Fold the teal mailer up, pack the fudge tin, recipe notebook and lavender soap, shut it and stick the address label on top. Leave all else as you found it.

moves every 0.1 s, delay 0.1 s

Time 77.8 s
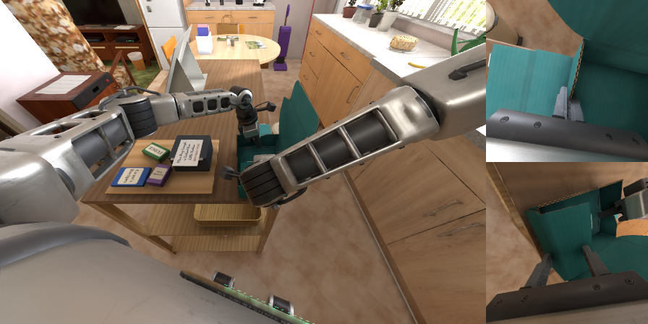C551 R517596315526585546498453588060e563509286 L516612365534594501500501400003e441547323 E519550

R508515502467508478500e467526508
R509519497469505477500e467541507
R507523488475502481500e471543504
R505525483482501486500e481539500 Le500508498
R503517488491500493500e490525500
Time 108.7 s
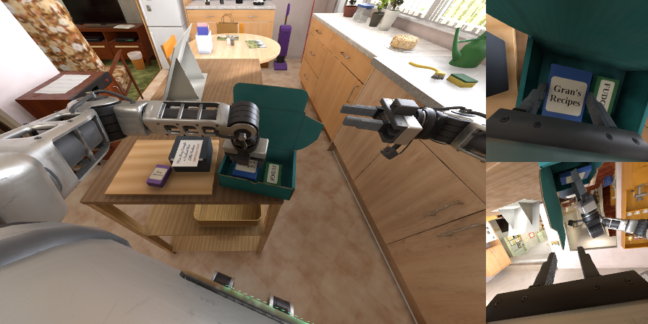C551 R560554333403501526474501403040e616536249 L503605332506596527597500476074e427550318 E519550

L498519500
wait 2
L500500500
hold
L500500500500500500513
hold
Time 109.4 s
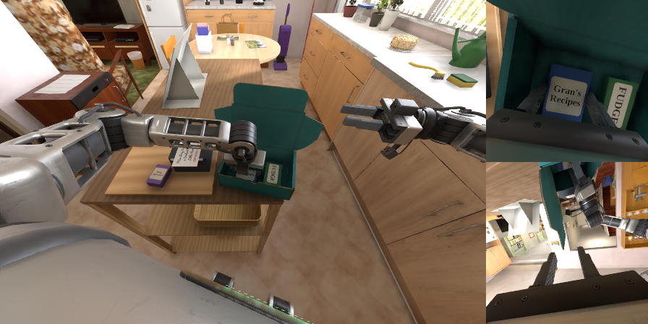C551 R560554333403501526474501403040e616536249 L503612333507596527597500476074e427552317 E519550

hold
hold
L500491499
L500468498
L496450498
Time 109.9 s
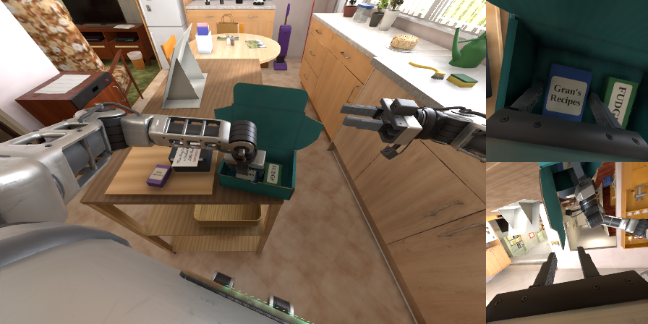C551 R560554333403501526474501403040e616536249 L503609332507596527597500476087e427550318 E519550

L488445498e489471505
L474453499e477472499
L453468502
L436483503
L429491502
